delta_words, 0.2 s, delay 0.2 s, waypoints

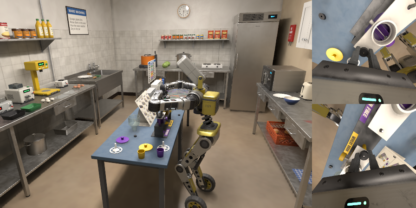R 66 684 1895, 0 100 0, -85 0 -53, 25. L 17 683 1693, 0 100 0, 96 0 27, 25. Base. Camera 875, -1 32 95, 100 2 0

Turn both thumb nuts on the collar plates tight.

R up 1 near 1 cw 1 close 25 L up 1 near 2 ccw 1 open 11 B500500500
